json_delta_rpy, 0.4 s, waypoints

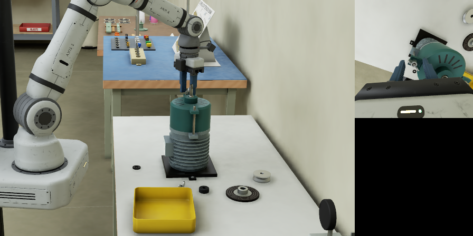R 484 333 969, 0 0 -100, 63 -78 0, 43. Base. Camera 558 -1609 1531, -5 95 -32, 100 6 3

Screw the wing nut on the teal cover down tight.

{"arm": {"position": {"x": -0.3, "y": -1.1, "z": 0.8}, "rotation": {"roll": 0.0, "pitch": 0.0, "yaw": 12.0}, "grip": 0.06}, "base": {"forward": -0.1, "left": 0.1, "turn_left": -0.1}}
